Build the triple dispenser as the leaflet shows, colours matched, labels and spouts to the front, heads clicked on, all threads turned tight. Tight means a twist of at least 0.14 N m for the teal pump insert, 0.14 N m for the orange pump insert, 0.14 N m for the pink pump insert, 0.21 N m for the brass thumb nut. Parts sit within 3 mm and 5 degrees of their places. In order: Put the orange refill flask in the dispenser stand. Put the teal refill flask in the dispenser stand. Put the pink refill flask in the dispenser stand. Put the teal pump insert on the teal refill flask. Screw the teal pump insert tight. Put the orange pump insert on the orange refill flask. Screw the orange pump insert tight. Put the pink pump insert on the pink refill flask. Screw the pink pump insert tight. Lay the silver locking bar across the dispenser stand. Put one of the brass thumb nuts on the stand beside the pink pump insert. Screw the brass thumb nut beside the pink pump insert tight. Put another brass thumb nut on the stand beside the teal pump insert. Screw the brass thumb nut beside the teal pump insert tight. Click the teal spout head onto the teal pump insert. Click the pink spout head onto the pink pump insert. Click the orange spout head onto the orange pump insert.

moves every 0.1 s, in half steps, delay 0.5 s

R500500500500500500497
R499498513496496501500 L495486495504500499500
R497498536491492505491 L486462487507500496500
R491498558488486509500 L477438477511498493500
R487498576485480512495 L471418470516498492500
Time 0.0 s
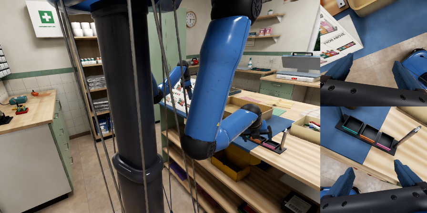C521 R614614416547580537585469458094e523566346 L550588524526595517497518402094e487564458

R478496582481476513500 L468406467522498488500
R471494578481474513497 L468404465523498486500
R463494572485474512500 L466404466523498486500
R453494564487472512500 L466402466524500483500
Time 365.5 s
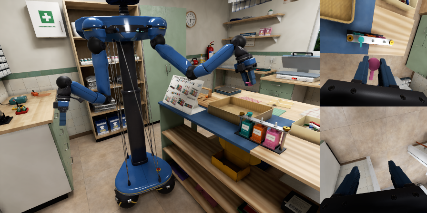C521 R358595443486595471552482417069e396584519 L622555454529592475546464419025e556545511

B523508500
B522507500
B520507501
B517507500
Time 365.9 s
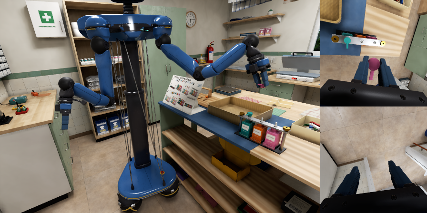C521 R368595432486595471553482417069e405584508 L632555444529592475546464419025e565545501

B515505500
B513504500
B511504501
B508503500
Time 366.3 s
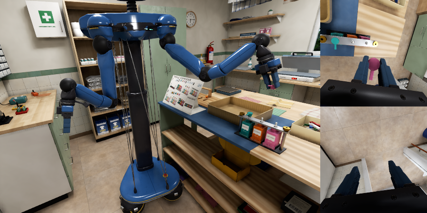C521 R374595424486595471553482417069e412584500 L638555435529592475546464419025e571545493

B506502500
hold
B501501500
hold
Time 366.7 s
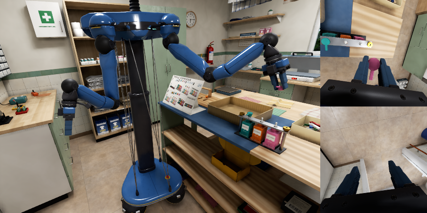C521 R379595419486595471553482417069e416584495 L643555430529592475546464419025e576545488

hold
hold
hold
L500504500502500499500
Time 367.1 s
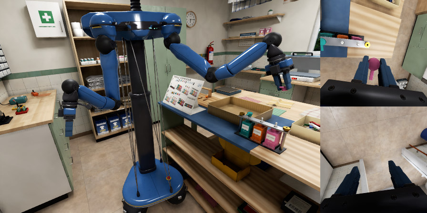C521 R381595417486595471553482417069e417584494 L644555429529592475546464419025e577545487

L501526502508498500500
L503552503516498500500
L503580503527496499500
L505600503533494499500
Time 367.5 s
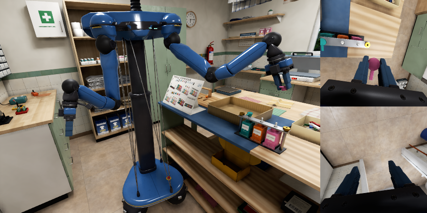C521 R380595417486595471553482417069e417584494 L644555429529592475546464419025e577545487

L505610503535494501500
L505606505533494499500
L503586505529496499500
L501562504522498498500
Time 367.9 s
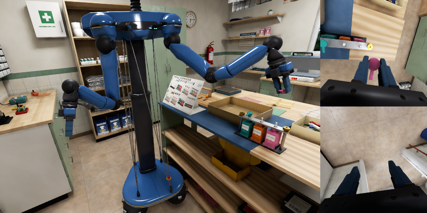C521 R380595417486595471553482417069e417584494 L645563429529594484547471416025e575545486

L501530502
L499508502502498499500
hold
hold
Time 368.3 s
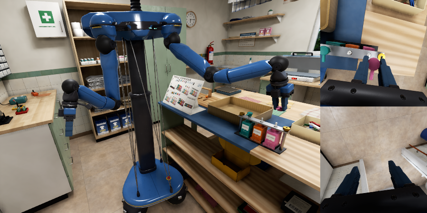C521 R380595417486595471553482417069e417584494 L646587430529595510551494414025e574541480

L500514500
L500526500
L500524500500498500500
L500518500
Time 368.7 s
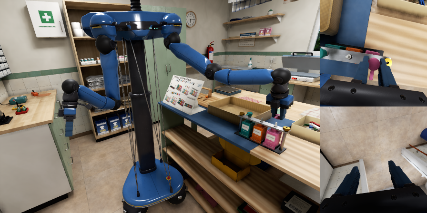C521 R380595417486595471553482417069e417584494 L646593431529594518552500415025e574538479

L500516500
L500514500
L500514500
L500518500
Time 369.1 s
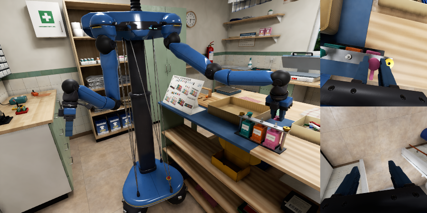C521 R380595417486595471553482417069e417584494 L646597431529594518552500415025e574538478

L500524500
L500526500
L499526502
hold
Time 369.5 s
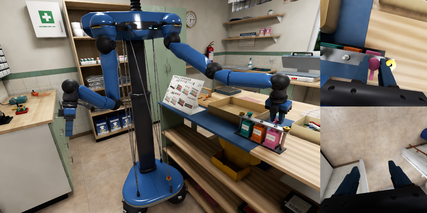C521 R380595417486595471553482417069e417584494 L646600431529594518553500415025e575537478

hold
hold
L500504500
L500496500
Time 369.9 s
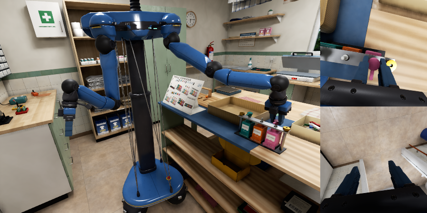C521 R380595418486595471553482417069e417584494 L646602431530594518553499415025e575536478

L501494502
hold
hold
hold
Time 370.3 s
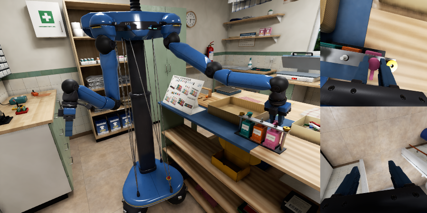C521 R380595417486595471553482417069e417584494 L646602431529594518553500415025e575537478

hold
hold
L499498498
L499500498500500500514
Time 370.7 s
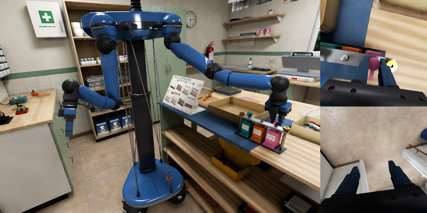C521 R381595417486595471553482417069e417584494 L646602431529594518553500415025e574538478

L500500500
hold
hold
hold
hold
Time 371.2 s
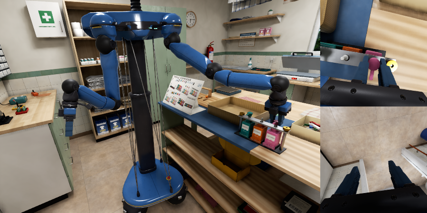C521 R381595417486595471553482417069e417584494 L646602431529594518553500415025e575537478

L498498501
L495480497
L492460494496502499500
L492434492485502500500
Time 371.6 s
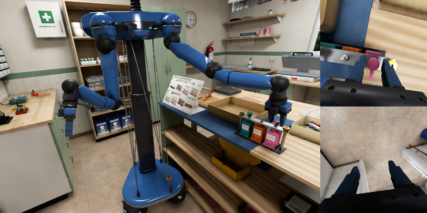C521 R380595417486595471553482417069e417584494 L646602431529594518553500415039e575537478

L492416492477504500500
L496404493471504501500
L500402494469504500500
L502402493467504501500
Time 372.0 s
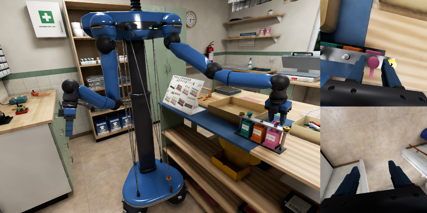C521 R381595417486595471553482417069e417584494 L645597430529594516552499415039e574539479

L500406494469504500500
L500420494473504501500
L500440494480504501500
L501468498490502501500
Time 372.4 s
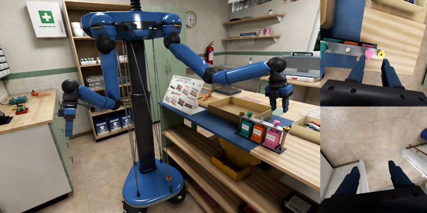C521 R380595417486595471553482417069e417584494 L644577428530595496550481415039e573546484

L500490500
hold
hold
B498499500
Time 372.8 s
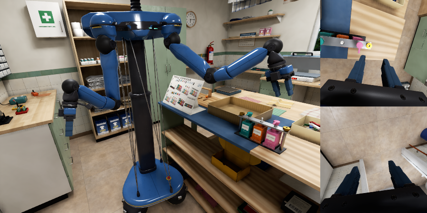C521 R380595417486595471553482417069e417584494 L644560427529593476547464419039e576545487

B494498500
B487495501
B479492502
B472490502
B466488502
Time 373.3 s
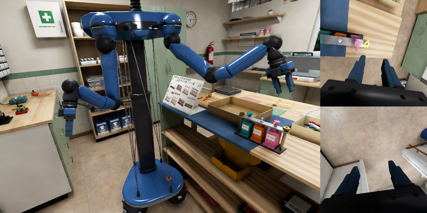C521 R380595417486595471553482417069e417584494 L644559426529592475547463420039e576545487

B460485503
B455483504
B450481504
B446480504
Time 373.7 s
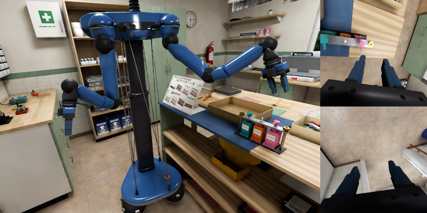C521 R375595423486595471553483417069e411584501 L639559434529593475548464420039e570545494

B442478504
B439477505
B437476505
B435476505
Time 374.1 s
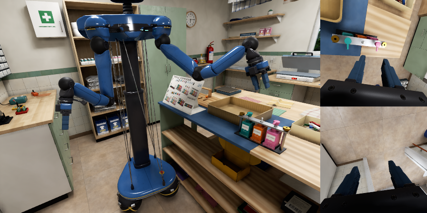C521 R362595439486595471554482418069e398584516 L626559452529592475548463420039e557545511

B434476505
B435476505
B436475505
B437476505
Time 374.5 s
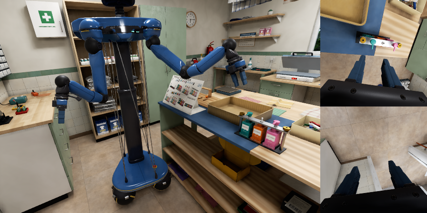C521 R345595459487595471555482418069e379584537 L608558476529592476549463421039e538545534

B438477504
B442479504
B446480504
B450481504
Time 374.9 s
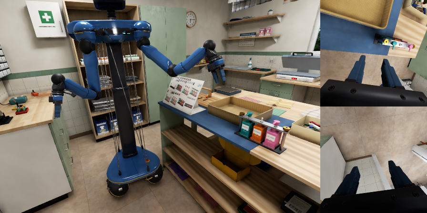C521 R325595481487595470556482419069e358584559 L588558502530592476551463422039e518545559

B455483503
B461485503
B467488503
B473490502
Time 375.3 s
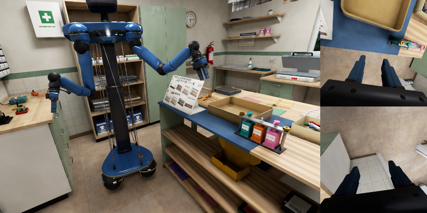C521 R307595500488595470557482420069e340584579 L570558524530592476552463423039e499545580

B480493501
B487495501
B494498501
B498501500
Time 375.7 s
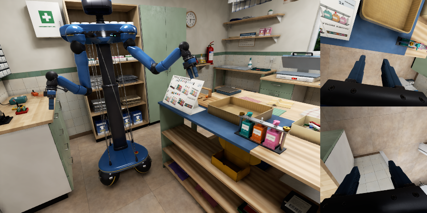C521 R295595513488595470558482421069e327584592 L558558540531592476552463423039e486545595

B498507501
B496513502
B494520502
L505498509 B493526502
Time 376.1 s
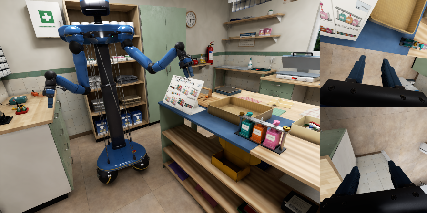C521 R291595517488595470558482421069e322584596 L553558546531592476553463423039e481545600

B491531504
B490535505
B489540505
B488544504
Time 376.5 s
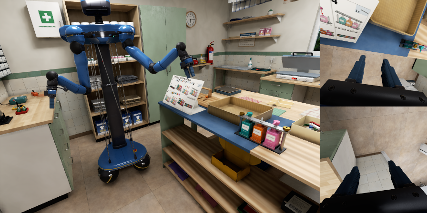C521 R295596519489595470559482421069e327584600 L558558548531592477553464423039e486545604

B486546505
B486548506
B486550506
B485551506
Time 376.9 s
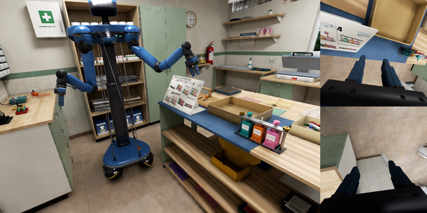C521 R310595530489595470560482422069e339584610 L572558562531592477554463424039e498545616

B485550506
B486549506
B487547505
B487544505
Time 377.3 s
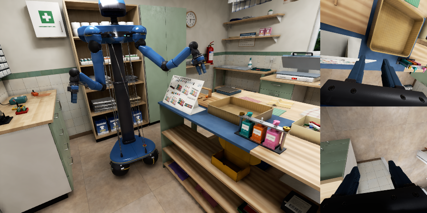C521 R328595543489595470561482423069e357584624 L590558580531592478555463425039e516545633

B488540505
B490537505
B491532504
B492527503
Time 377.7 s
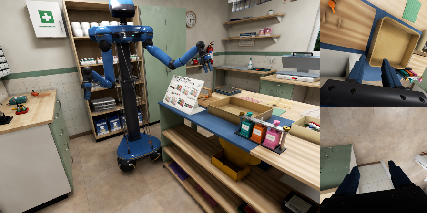C521 R348595558490595469562482424069e374584639 L608558599532592478557463426039e533545651

B494521502
B496515502
B498508501
hold
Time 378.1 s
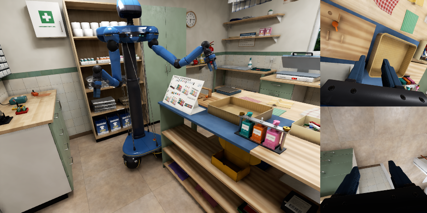C521 R362595569490595469564482425069e387584650 L622558614532592479558463427039e546545664

hold
hold
hold
hold
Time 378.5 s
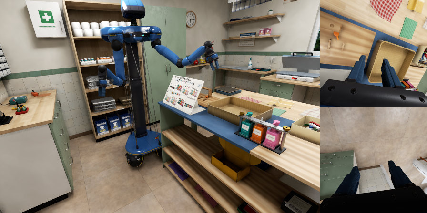C521 R368595574490595469564482425069e393584655 L628559621532592479558463427039e551545670

hold
hold
hold
hold
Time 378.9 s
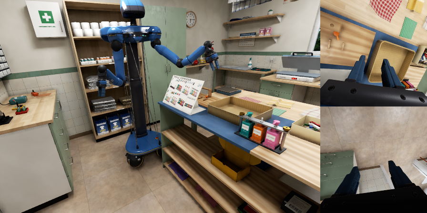C521 R367595573491595469564482425069e393584655 L627558619532592479558463427039e551545670

L487518512502502501500
L472540526504502501500
L461562539507502502500
L453576548511504503503
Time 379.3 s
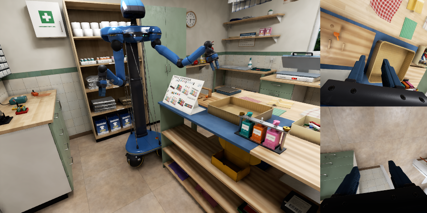C521 R368595574490595469564482425069e393584655 L627558620532592479558463427039e551545670

L453586550513504503500
L458590546514506505500
L466594542514506507500
L475598538514504507500
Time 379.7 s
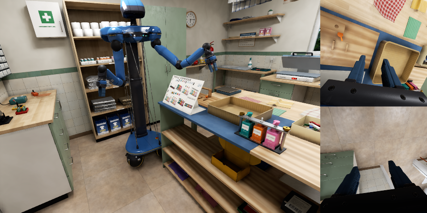C521 R367595573490595469564482425069e393584655 L622566625531593481557466425039e546553673

L484602533516504506500
L493604529519506507500
L504604524519506507500
L511600518519504507500
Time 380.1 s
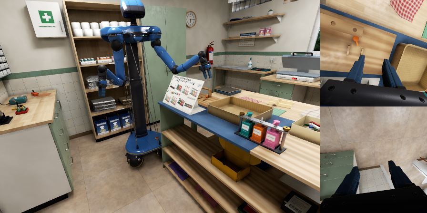C521 R367595573490595469564482425069e393584655 L613586635527596490555476420042e536564680

L511582511516504506500
L512560507512504505500
L509530504507502502500
hold
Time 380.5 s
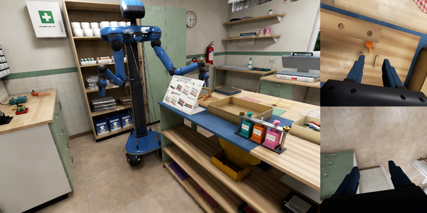C521 R367595573490595469564482425069e393584655 L611610642522598502553490416042e532568683

L498498501
hold
hold
hold
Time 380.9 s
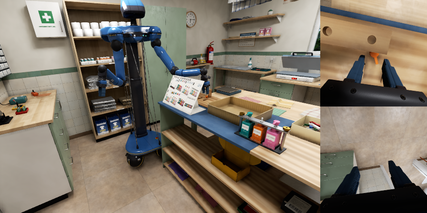C521 R367595573490595469564482425069e393584655 L614624644517598511551501414042e536565681

L504514499
L509530502
L509540504
L509540504
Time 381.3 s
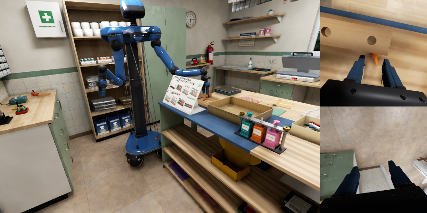C521 R367595573490595469564482425069e393584655 L613623644518598511551500414042e536565681

L507532502
L505522503
hold
L500502500
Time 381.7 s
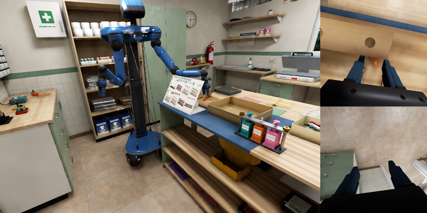C521 R367595573490595469564482425069e393584655 L615629644518598511551500414042e537564680

hold
L498500501500500500460
L500500500500500500460
L500500500500500500460
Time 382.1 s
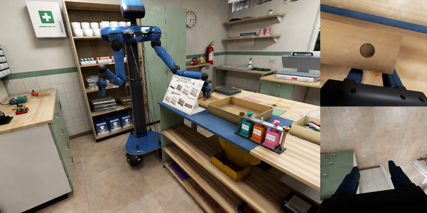C521 R367595573490595469564482425069e393584655 L616635645518598511551500414042e539562680

hold
hold
L500498500500500500473
hold
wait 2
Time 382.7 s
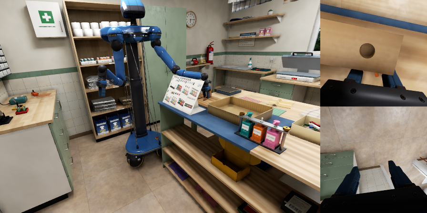C521 R367595573490595469564482425069e393584655 L616635645518598511551500414027e539562680

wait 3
L493480496
L485458491
L480436489
L482420486498502499500
L493408481495506497500
L505400478493510498500
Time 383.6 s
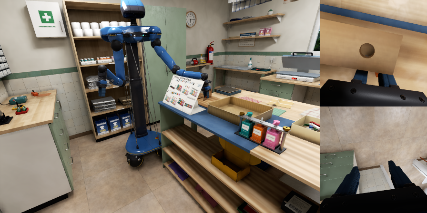C521 R367595573490595469564482425069e393584655 L616634644518598511551500414026e538563680

L515396477491512496500
L519396476488514495500
L520396476488514493500
L520394476488514493500
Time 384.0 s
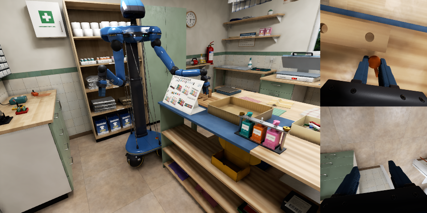C521 R367595573490595469564482425069e393584655 L612619641519598509550498413026e534566680

L519394476490514492500
L519394476490514492500
L518394474490514492500
L517398477490514492500
